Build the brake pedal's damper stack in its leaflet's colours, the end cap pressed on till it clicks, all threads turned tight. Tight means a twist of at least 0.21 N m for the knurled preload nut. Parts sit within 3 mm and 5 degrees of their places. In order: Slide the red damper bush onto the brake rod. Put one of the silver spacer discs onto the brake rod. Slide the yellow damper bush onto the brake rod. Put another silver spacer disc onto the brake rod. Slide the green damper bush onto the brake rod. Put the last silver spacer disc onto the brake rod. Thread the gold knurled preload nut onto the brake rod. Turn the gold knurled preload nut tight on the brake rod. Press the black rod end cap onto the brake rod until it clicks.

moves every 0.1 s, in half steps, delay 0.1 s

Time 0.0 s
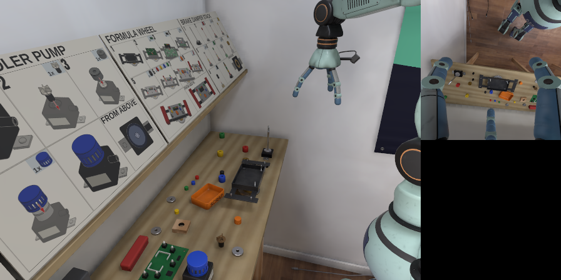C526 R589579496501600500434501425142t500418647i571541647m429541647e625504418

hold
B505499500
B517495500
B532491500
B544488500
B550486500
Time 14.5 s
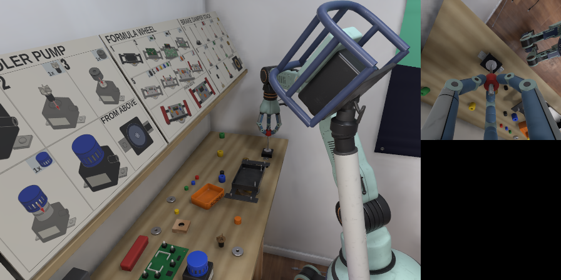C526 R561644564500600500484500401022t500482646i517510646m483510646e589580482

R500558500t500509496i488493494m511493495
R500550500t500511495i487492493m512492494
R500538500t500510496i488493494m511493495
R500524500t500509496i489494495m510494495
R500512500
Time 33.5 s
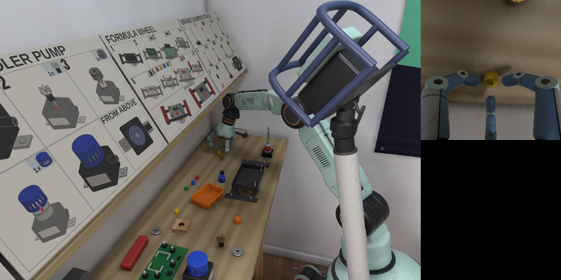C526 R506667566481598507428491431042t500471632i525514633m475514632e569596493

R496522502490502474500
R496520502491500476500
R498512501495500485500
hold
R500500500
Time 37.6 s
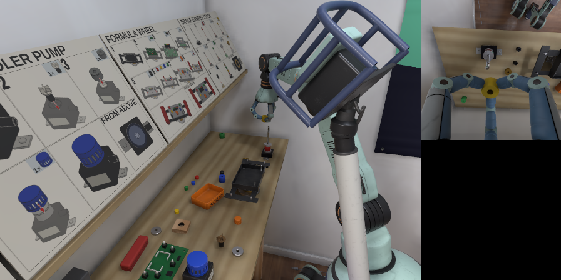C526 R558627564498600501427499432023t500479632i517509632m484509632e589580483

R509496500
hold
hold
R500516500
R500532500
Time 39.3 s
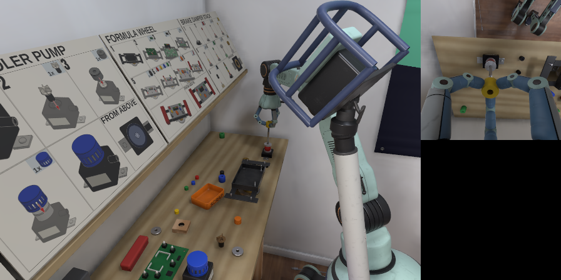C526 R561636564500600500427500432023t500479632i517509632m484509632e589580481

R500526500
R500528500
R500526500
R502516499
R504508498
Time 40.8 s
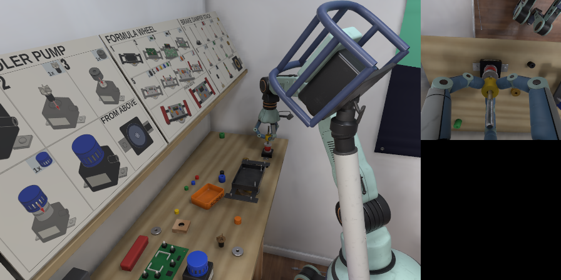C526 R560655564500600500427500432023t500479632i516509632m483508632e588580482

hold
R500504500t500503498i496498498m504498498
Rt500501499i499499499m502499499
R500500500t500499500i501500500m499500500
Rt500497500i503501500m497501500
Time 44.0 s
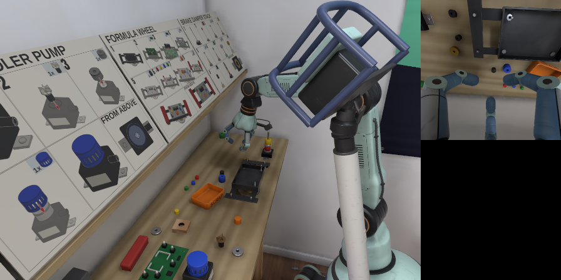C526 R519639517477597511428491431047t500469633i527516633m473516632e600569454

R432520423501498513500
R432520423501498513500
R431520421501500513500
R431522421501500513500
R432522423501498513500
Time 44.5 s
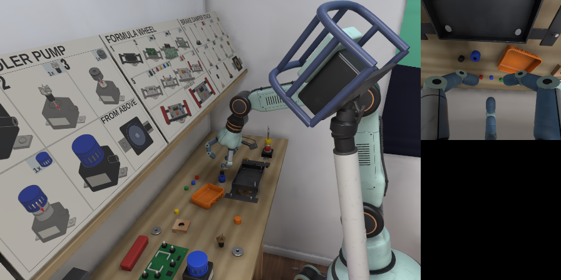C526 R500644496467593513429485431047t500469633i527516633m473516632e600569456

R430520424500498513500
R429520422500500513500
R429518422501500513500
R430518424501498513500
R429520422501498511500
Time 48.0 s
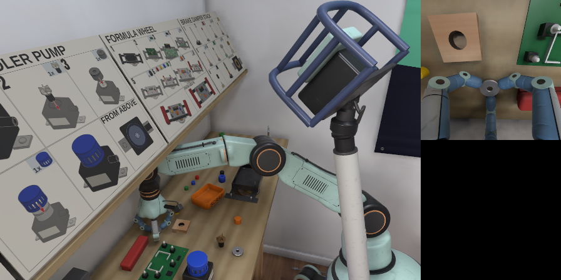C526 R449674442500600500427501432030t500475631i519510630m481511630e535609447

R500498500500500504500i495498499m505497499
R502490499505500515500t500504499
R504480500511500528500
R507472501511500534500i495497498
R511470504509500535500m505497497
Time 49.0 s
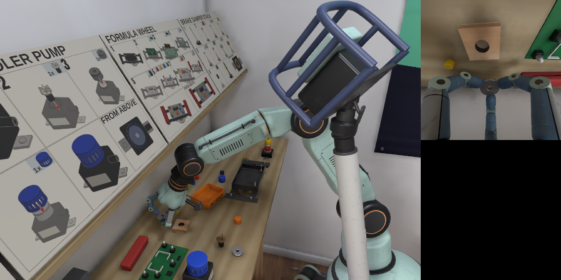C526 R457660450454588513433476429028t500476631i518510631m481511631e569579453

R568466568
R569474574499500498500
R570478576498500495500
R570480576498498492500
R570482576499498489500
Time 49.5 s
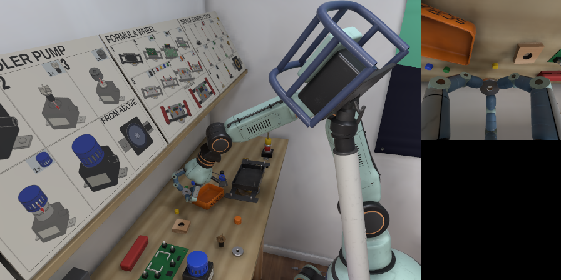C526 R476652470454588512434476429028t500476631i518510631m481511631e588572458

R568482577499500487500
R567480579498500486500
R567478579498500486500
R569480579499500487500
R569480579499498487500
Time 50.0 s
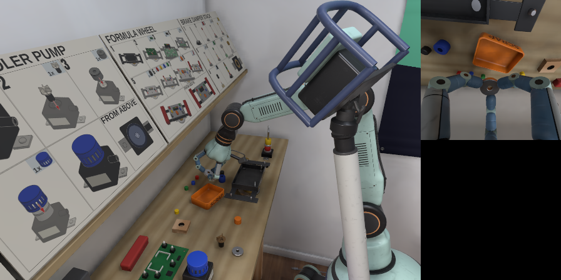C526 R495647491464593510433481428028t500476631i518510631m481511631e598570457

R569478579499498487500
R566478578499500487500
R567480579498500486500
R567480579498500486500
R568480581499500487500t500503499i495497496
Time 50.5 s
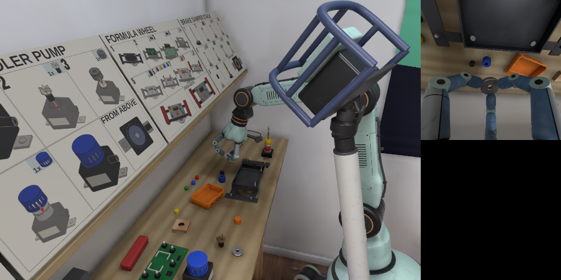C526 R515641512474596507432487428028t500476631i518510631m482511631e599569455

R567482579499500487500
R567482579498498486500
R568480581498498486500
R567480579499500487500
R569482579499500487500
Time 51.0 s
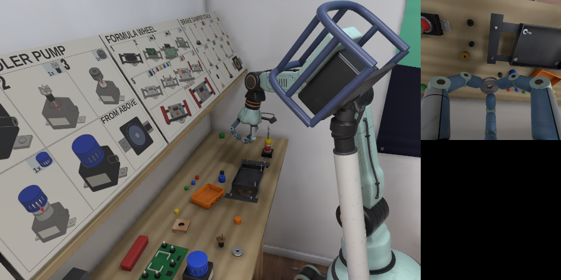C526 R534636533484599504432492427028t500476632i518510631m482510631e594571460

R570482580499498487500
R569482583498498486500
R567482579498500486500
R565484576499500487500
R560484569499500489500
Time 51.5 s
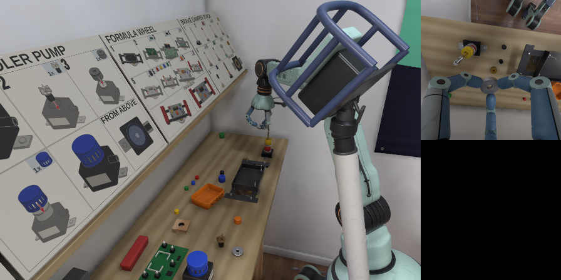C526 R552630554495600501432497427028t500476632i518510631m482510631e590576474

R548488557498500492500
R534492540499498494500
R518496520500500496500
hold
hold
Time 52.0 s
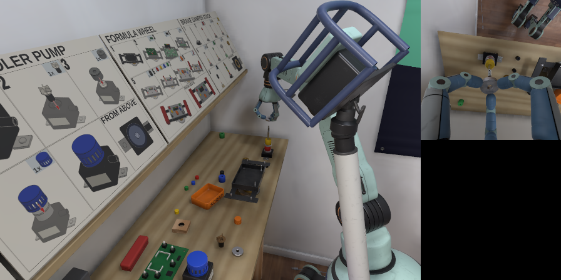C526 R561628563500600500432500427028t500476632i518510631m482510631e589580482

R500500500
R500502500
R498516501
R497530503
R497532503
R498526501
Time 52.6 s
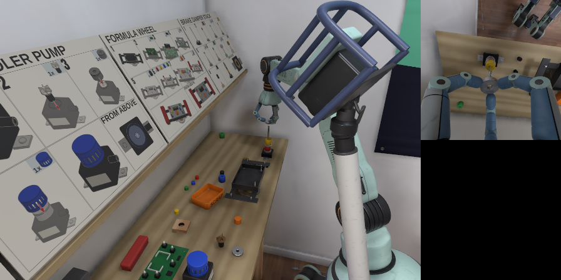C526 R560633564500600500432500427028t500476632i518510631m482510631e589580482

R499520498
R500516500
R500514500
R500518500
hold
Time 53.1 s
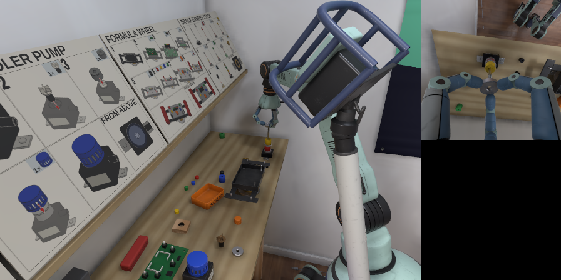C526 R560637563500600500432500426028t500476631i518510629m481510630e589580481

hold
hold
R499514503
R499528503
R499532503
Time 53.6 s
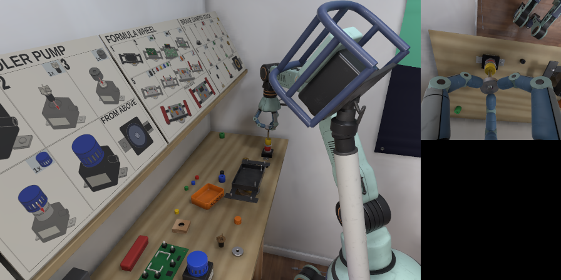C526 R560641564500600500432500426028t500476632i518510630m482511630e589580481

R501528502
R501518502
R503512501i495497498m504498498
R500512504
R498512505
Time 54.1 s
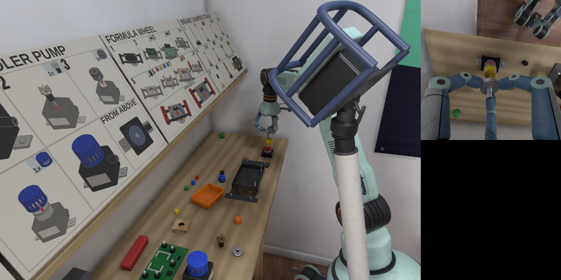C526 R560643564500600500432500426028t500476631i518510629m482511629e589579481

R496512502
R497516499
R498534501i495497500m504498500
R501550502
R502554504
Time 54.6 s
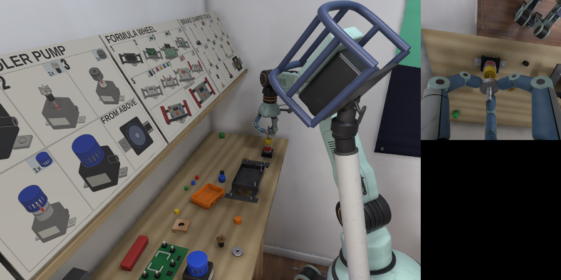C526 R560649564500600500432500426028t500475632i519510630m483511629e588580481

R501534502
R501520502
Ri496498498m502498499
Rt500501499i498499499m501499500
Rt500499500i501501500m499501500
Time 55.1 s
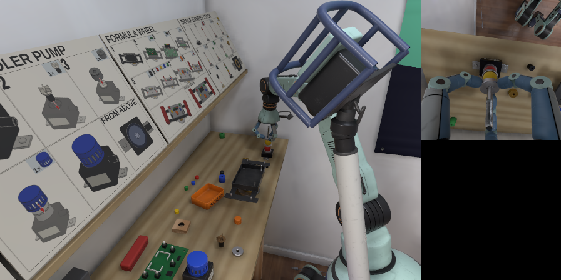C526 R560653564499600500432500426029t500475632i519510630m483511629e588580482

Rt500497500i503502501m497502501
Rt500495500i504503501m496503501
Rt500494500i507504501m492504502
Rt500496500m493503503
Rt500499500i503502501
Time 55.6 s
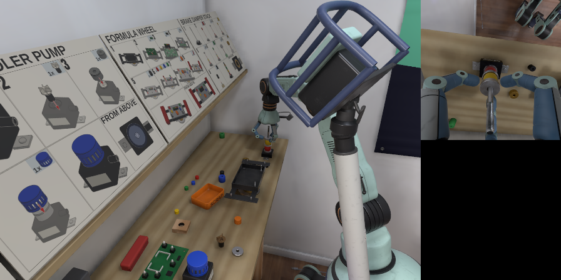C526 R560653564500600500432500426043t500469632i525514631m476515631e588580482

Ri501501501
Rm499500501
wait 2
R500470500i498499499m501499499
R500440500t500502499i495498498m505497498
R500426500t500500501i499500500m501499500
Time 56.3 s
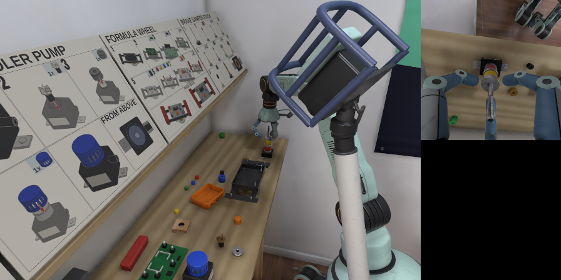C526 R560647564500600500432500426043t500469632i525514632m475515632e589580481

R497426499t500502499i497498499m503498499
R492434488499506498500t500501500i501501501m499501501
R484446474499514498500i498499500m502499500
R468462453500524500500t500500501i502501501m499501501
R455474435500532500500
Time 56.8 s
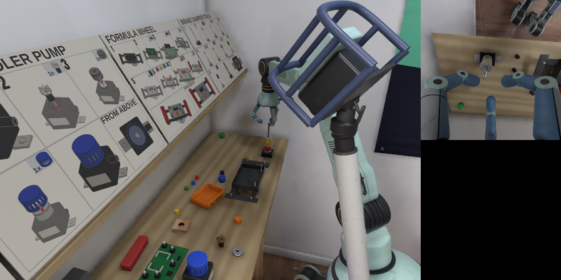C526 R556631558500600501425501434040t500471632i523514632m477514632e589578478

R448480425500536500500
R446484426498536501500
R451488432496532502500
R463490447498526501500
R479494468498516501500
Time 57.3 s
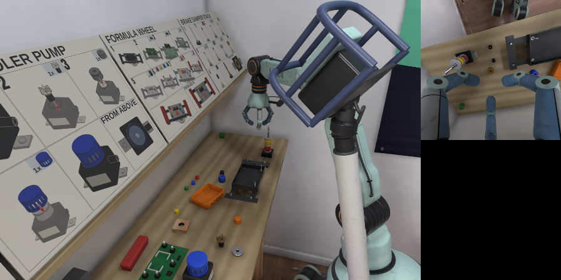C526 R543626540501600501408501460042t500471633i525514632m475514632e590574467

hold
hold
hold
hold
B501497500
B503493500
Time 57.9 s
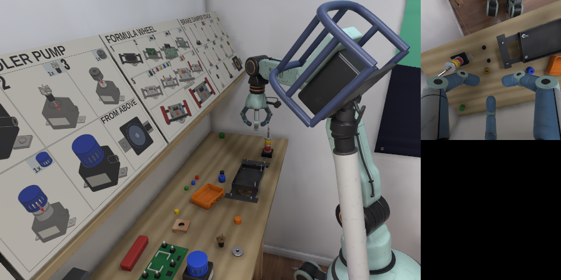C526 R543626538500600500407500462042t500471633i525514632m475514632e590574467

B506487500
B509482500
B511478500
B513474500
B515470499
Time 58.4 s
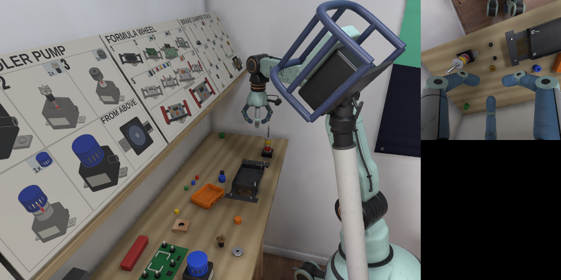C526 R545626548500600500407500462042t500471633i525514632m475514632e593574478

B517467499
B517465500
B517464500
B518464500
B518465499
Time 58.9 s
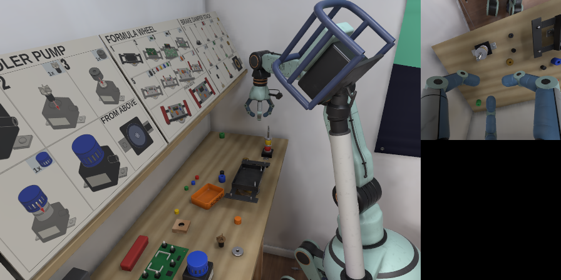C526 R551626568500600500407500462042t500471633i525514632m475514632e599574499

B517466499
B516467500
B515469500
B514473500
B512477500
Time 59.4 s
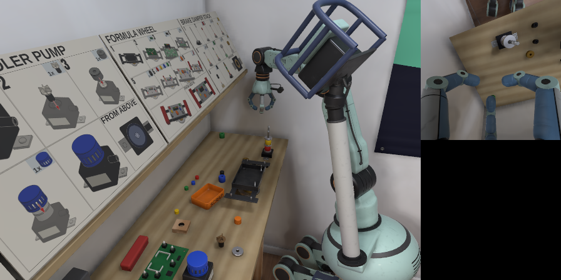C526 R556626588500600500407500462042t500471633i525514632m475514632e604574517

B509481500
B506486500
B504492500
hold
hold
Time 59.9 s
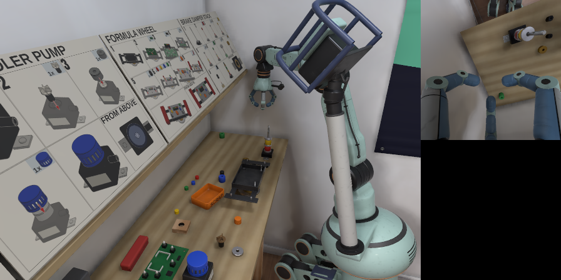C526 R558626597500600500407500462042t500471633i525514632m475514632e605574524

hold
hold
hold
R478518510504500509500
R454536519509500520500
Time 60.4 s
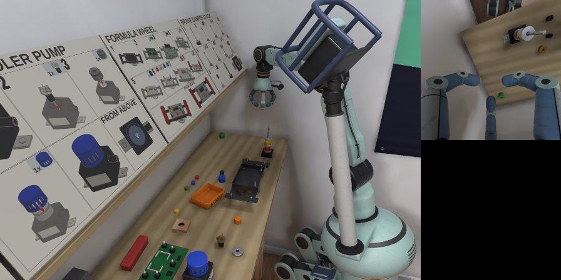C526 R556628597497600501407498462042t500471633i525514632m475514632e605574524

R437550526512500527500
R426556531514500531500
R423560533514502535500
R421562534515502537500
R422562531516500535500
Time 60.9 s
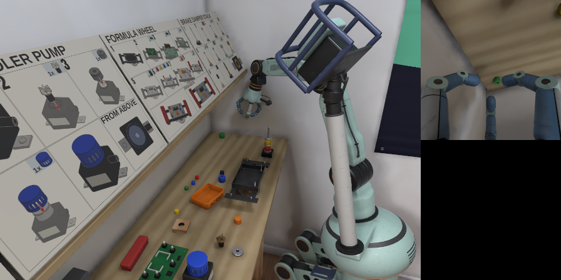C526 R536643606470594513411477461042t500471633i525514632m475514632e603575526

R422562531516500535500
R421558534513502529500
R424552535507502521500
R432548529500500509500
R448544521496498500500
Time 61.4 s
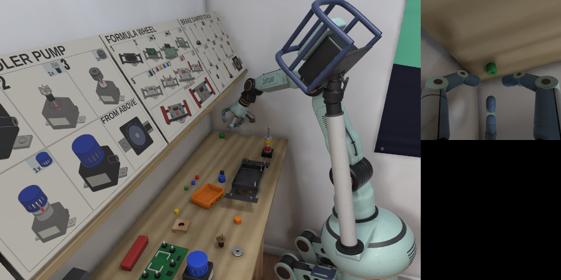C526 R515658615451585519417462459042t500471633i525514632m475514632e596581536

R472526511
R491508504
hold
R500500500500500500500
hold
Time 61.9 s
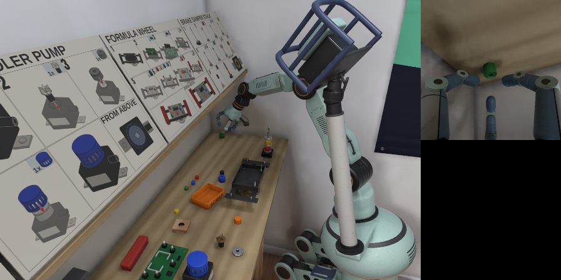C526 R511661616452586518417462459042t500471633i525514632m475514632e593584539

R500502500499500498500
R494514501492498488500
R488528499485498476500
R489532501482498471500
R492526502485498467500
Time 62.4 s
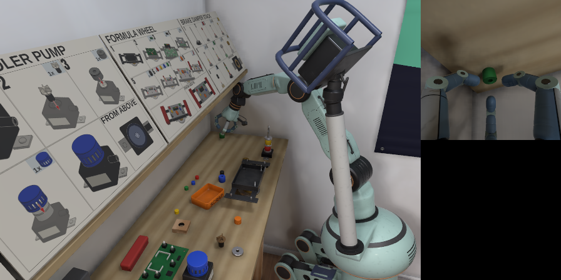C526 R510666616465593509413471461042t500471633i525514632m475514632e586590545

R495520502489500466500
R496520500491500465500
R496518500491500465500
R496514500494500468500
R498510501497500479500
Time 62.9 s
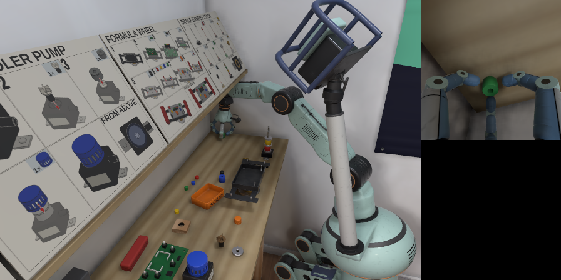C526 R510671616497600501407497463042t500471633i525514632m475514632e573608554

hold
hold
Rt500506500i496498500m504498500
hold
Rt500505500m504497500
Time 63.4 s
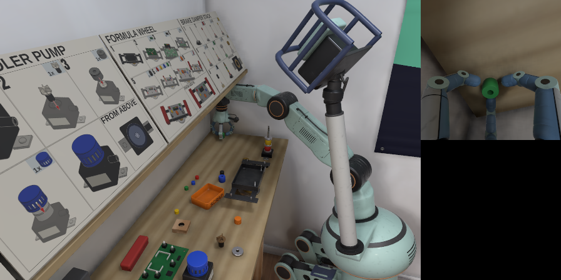C526 R510671616500600500407500463036t500475633i523513632m478513632e572610554

Rt500503500i496498500m504497500
Rt500503500i496498500m504497500
Rt500503500i496498500m504498500
Rt500503500i496498500m504498500
Rt500504500i496498500m504498500
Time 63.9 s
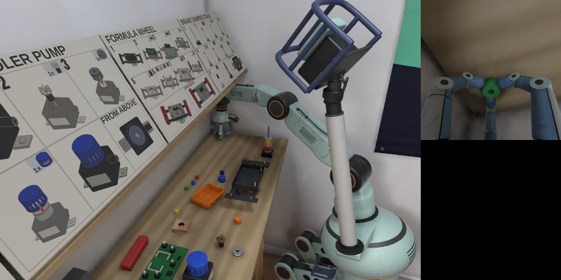C526 R510671616500600500407500462025t500479633i518511632m483510633e572610554

Rt500500499i499499499m501499499
Rt500501498i497498498m504498497
Rt500503496i494496495m507496495
Rt500505497i493496496
Rt500504498
